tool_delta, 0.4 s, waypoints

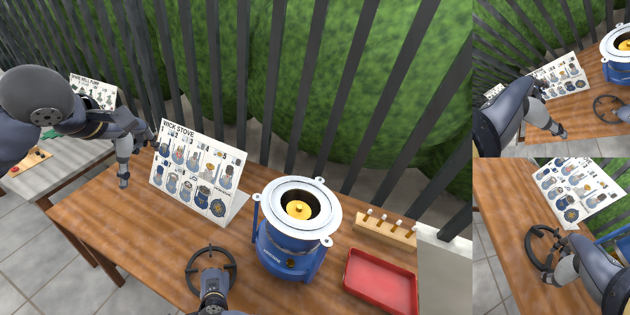R -74 735 267, 0 99 16, -11 -16 98, 32, tips 15 17 125, 16 84 126, 6 44 65, -9 41 57, -22 41 52. L -198 321 361, 0 100 0, -28 0 -96, 72, tips 15 12 123, 15 -105 124, 6 -43 74, -10 -40 66, -22 -39 60. Base. Head 16 40. Camera 763, 0 65 76, 100 0 0

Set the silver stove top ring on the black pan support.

R499503483499500500504t500496500i499498500m500500508r500499507l501499505 L511490498499503503481t500488501i500517501m500500500r500500500l501500500 B501500500
